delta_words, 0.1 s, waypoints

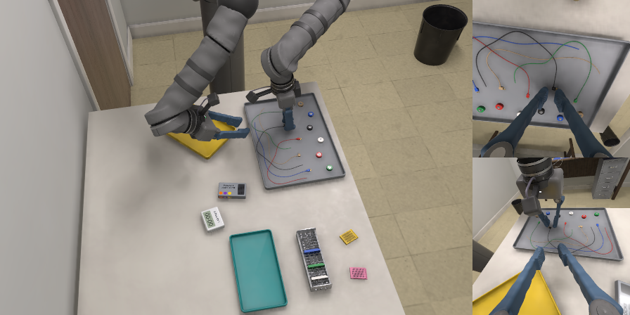R -24 980 852, 73 57 36, 45 0 -89, 30. L 122 1037 917, 15 99 2, -12 0 99, 14. Camera 1061, -3 80 61, 100 3 0

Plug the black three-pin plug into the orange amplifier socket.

R right 1 L down 10 tipaway 0
